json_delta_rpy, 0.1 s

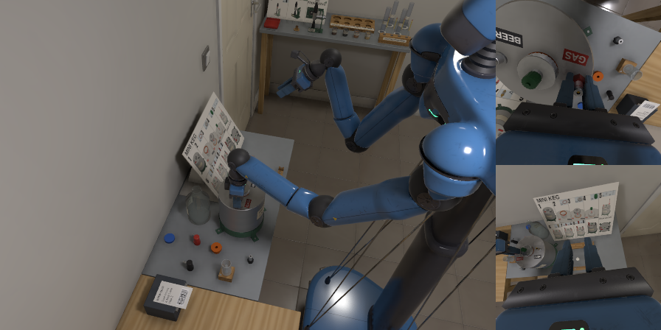R 509 -364 461, 71 4 -71, 5 -100 -1, 24. L 589 0 209, 1 0 -100, -10 99 0, 20. Base. Camera 375 863 1355, 14 -67 -73, -97 -23 2

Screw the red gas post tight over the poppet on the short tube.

{"left": {"rotation": {"roll": -0.1, "pitch": 0.0, "yaw": -11.9}, "grip": 0.12}}
